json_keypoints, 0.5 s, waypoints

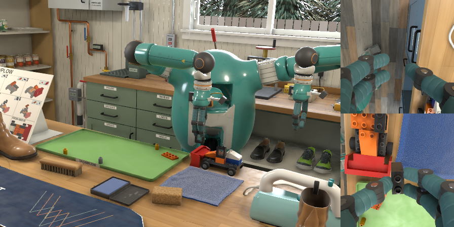R 486 -18 144, 2 1 -100, 99 -16 2, 10, tips 0 -13 145, 12 14 147, -12 13 147. L 401 314 171, 0 0 -100, 94 -35 0, 18, tips 0 18 146, 12 -18 147, -12 -16 147. Base. Camera 1728 71 541, -95 -15 -26, -17 99 4
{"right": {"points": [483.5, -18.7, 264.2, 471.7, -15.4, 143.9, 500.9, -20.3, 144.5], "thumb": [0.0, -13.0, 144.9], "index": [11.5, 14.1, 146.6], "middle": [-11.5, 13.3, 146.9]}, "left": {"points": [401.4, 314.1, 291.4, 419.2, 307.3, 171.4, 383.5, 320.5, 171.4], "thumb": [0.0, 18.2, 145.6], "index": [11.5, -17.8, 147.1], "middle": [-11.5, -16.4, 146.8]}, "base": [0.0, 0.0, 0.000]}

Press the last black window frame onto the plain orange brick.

{"right": {"points": [432.3, 69.1, 266.5, 427.1, 72.6, 146.2, 446.1, 66.3, 146.9], "thumb": [0.0, 7.3, 135.4], "index": [11.5, -2.7, 139.7], "middle": [-11.5, -4.5, 138.8]}, "left": {"points": [401.5, 314.3, 291.6, 419.6, 307.3, 171.7, 383.5, 320.8, 171.6], "thumb": [0.0, 18.1, 145.7], "index": [11.5, -17.5, 147.0], "middle": [-11.5, -16.6, 146.2]}, "base": [0.1, 0.0, 0.000]}
